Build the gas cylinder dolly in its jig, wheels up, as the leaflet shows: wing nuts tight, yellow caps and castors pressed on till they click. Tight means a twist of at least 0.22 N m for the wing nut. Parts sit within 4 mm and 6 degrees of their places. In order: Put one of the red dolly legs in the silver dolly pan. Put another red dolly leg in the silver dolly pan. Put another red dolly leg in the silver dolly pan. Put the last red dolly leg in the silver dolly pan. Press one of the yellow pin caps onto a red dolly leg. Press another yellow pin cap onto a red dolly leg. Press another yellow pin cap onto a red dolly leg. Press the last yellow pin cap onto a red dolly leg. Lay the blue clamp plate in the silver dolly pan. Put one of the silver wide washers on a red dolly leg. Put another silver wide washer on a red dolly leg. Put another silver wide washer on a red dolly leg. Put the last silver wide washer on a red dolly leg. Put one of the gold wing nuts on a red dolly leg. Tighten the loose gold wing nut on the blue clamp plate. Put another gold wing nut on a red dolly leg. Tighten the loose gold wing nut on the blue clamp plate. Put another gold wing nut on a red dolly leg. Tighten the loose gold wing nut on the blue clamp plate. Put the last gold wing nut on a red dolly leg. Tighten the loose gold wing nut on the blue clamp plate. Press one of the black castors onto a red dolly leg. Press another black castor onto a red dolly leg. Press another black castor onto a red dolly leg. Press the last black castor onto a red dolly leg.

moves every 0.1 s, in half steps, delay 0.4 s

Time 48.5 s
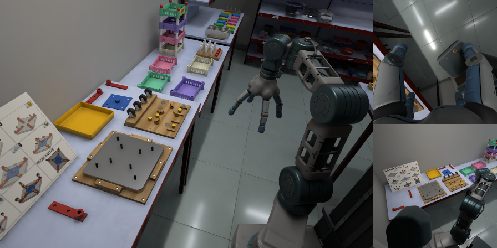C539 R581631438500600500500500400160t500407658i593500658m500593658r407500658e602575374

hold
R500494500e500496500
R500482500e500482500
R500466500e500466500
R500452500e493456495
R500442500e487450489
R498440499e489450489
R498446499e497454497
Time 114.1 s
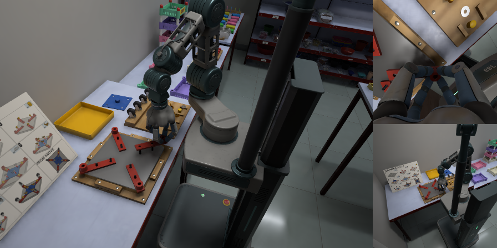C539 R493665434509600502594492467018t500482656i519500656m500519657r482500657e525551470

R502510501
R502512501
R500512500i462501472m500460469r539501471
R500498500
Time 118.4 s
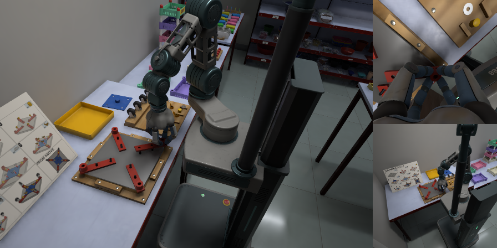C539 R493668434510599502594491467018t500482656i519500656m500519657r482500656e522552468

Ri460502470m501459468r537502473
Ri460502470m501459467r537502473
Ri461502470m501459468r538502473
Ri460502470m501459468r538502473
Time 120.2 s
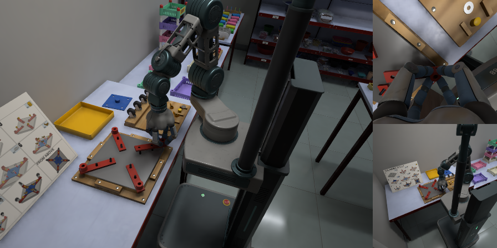C539 R493669434510600502594492466018t500482656i519500657m500519657r482500656e523552468

R498502499i460502470m502458467r537502473
Ri460502469m502459467r537502473
R501504498i460502469m502459467r537502473
Ri460502469m502459467r537502473
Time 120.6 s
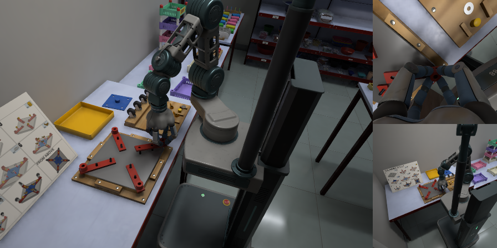C539 R493669434510600501594491467018t500482656i519500657m500519657r482500656e523552468

Ri460502469m502458466r537502473
Ri460502469m502458466r537502473
Ri460502469m502459467r537502473
R498508499i460502469m502459467r537502473
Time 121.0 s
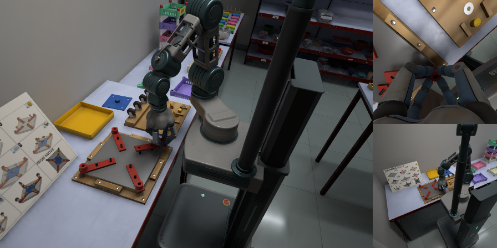C539 R493669434510600502594491467018t500482656i519500657m500519657r482500656e523552468

R498512499t501523487i460502469m502459467r537502473
R498516499i460502469m502458467r537502474
R498498499i460502469m502458467r537502474
Rt500526483i461500471m500460470r538500471
hold
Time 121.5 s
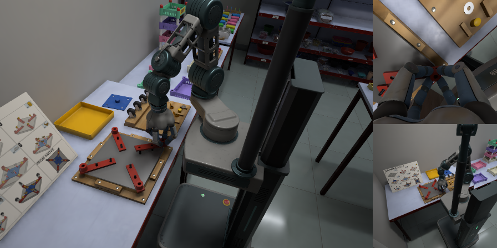C539 R493669434510600502594491467018t500482656i519500657m500519657r482500656e523552468

R500504500
hold
hold
R500492500
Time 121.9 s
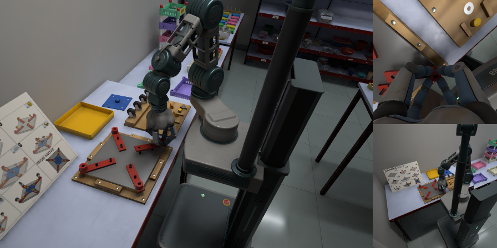C539 R493669434510600502594491467018t500482656i519500657m500519657r482500656e523552468

R500482500
R500478500
R500478500
R500486500
hold
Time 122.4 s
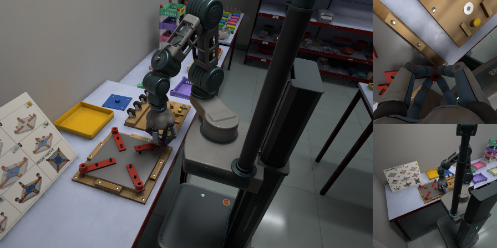C539 R493668434510599502594491467018t500482656i519500657m500519657r482500656e523552468

hold
hold
R500502500501500498500
R500506500
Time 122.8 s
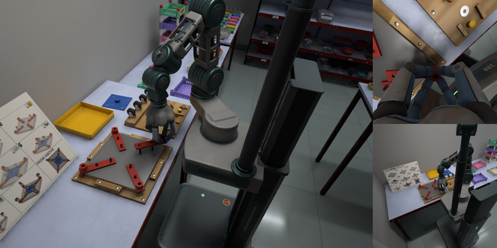C539 R493664434510599502594491467018t500482656i519500656m500519657r482500656e525551470

R500508500501502498500
R500510500
R500512500
R500512500
R500512500
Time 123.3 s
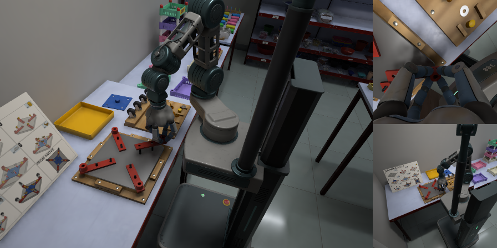C539 R493665434511599502594490467018t500482656i519500656m500519657r482500656e524552470

R500512500
R500512500
R500512500
R500498500
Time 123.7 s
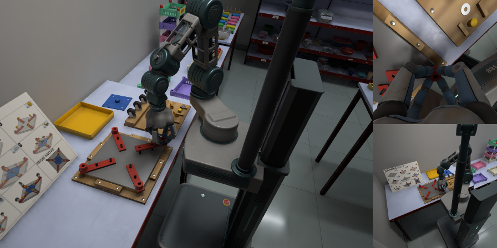C539 R493667434512599502593490466018t500482656i519500656m500519657r482500656e523552468

hold
hold
hold
hold
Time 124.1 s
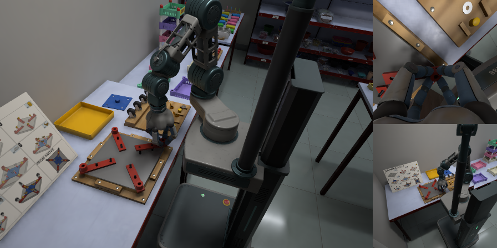C539 R493669434511599502593490466018t500482656i519500657m500520657r482500656e522552467

hold
R500502500
R500506500
R500510500
R498514499
R498498499
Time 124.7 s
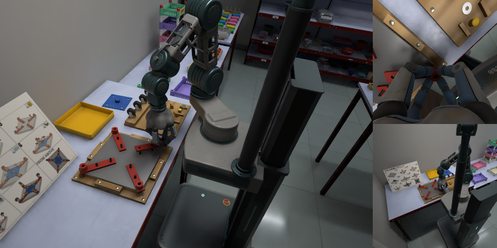C539 R493668434511599502593490466018t500482656i519500656m500519657r482500656e522552468

hold
hold
hold
Rt500525485i462500472m499460470r539500470
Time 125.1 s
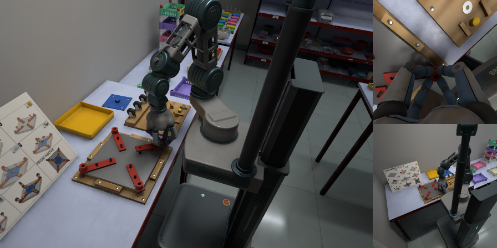C539 R494670434511599502594490466018t500482656i520500657m500520657r482500656e521552467

hold
R498502499
R498506499
R498510499
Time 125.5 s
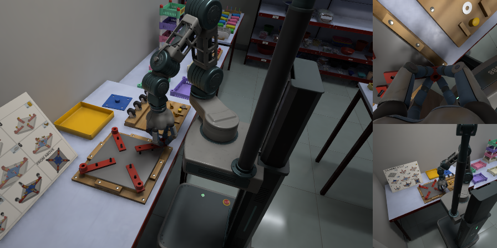C539 R493669434511599502594490466018t500482656i519500657m500519657r482500656e522552468

R498500499
R498496499500500500500
hold
hold
R498500499
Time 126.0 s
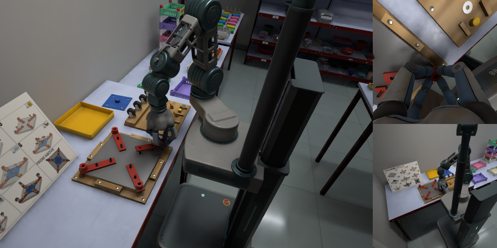C539 R494670434511599502594490466018t500482656i520500657m500520657r482500656e521552467

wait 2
R496502500
R494504500
R494502498
R495502496
R498504495
R501502496
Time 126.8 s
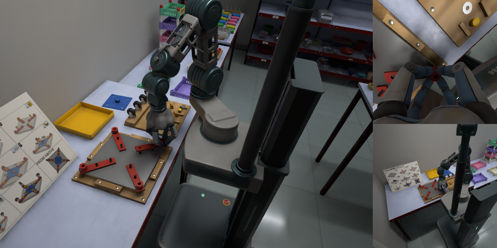C539 R493669434511599502594490466018t500482656i519500657m500519657r482500656e522552468

R503502499
R503502503m499460470
R502502505m499460470
R500500506m499460470
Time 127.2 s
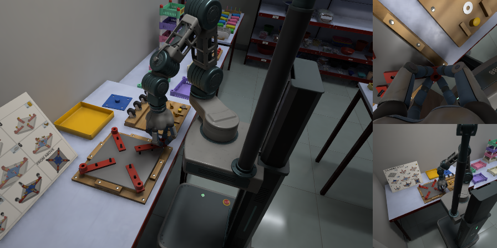C539 R493669434511599502594490466018t500482656i519500657m500519657r482500656e522552467

R498500506m499460470e504504500
R497500503m499460470e505504498
Rm499460470
R499500497m499460470
